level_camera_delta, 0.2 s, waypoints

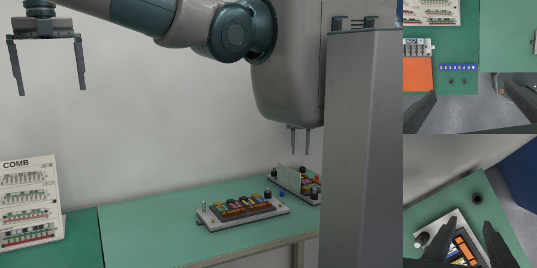R 445 493 1499, -1 100 -1, 96 0 -28, 50. L -372 73 822, 0 100 0, 88 0 48, 128. Base. Camera 608, -1 25 97, 100 5 0

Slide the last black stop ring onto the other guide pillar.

R524570532501500500500 L499500500 B500501500
